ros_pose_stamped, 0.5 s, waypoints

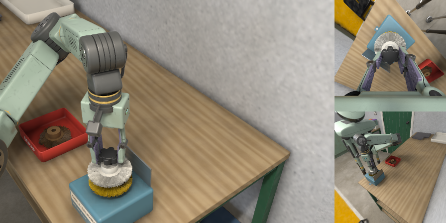R 495 -113 1023, 1 1 -100, -80 60 0, 41. Base. Camera 312 -716 1610, 37 70 -60, 90 -44 4
pose: {position: {x: 0.4949, y: -0.1133, z: 1.0233}, orientation: {x: -0.449, y: 0.894, z: 0.002, w: 0.004}}
gripper: {position: 0.0405}
base: {forward: 0.0000, left: 0.0000, turn_left: 0.000}

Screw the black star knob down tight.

pose: {position: {x: 0.4939, y: -0.1169, z: 1.0231}, orientation: {x: 0.129, y: 0.992, z: 0.003, w: -0.001}}
gripper: {position: 0.0359}
base: {forward: -0.0002, left: 0.0000, turn_left: 0.000}
